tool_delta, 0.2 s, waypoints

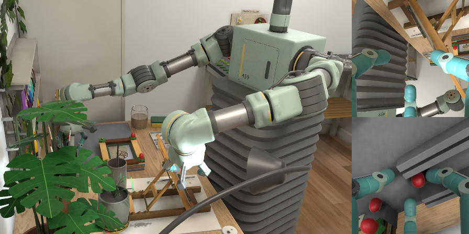R -369 737 1238, -8 100 -3, -70 -7 -71, 48, tips 0 -32 146, 28 16 147, -28 16 146. L 69 528 850, 13 75 65, -91 36 -22, 61, tips 0 39 147, 33 -19 146, -33 -19 146. Base. Camera 763, 3 42 91, 100 -6 0

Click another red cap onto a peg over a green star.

R500499500500500500501t500500500i500500500m500500500 L500500500500500500501t500500500i500500500m500499500 B500500500
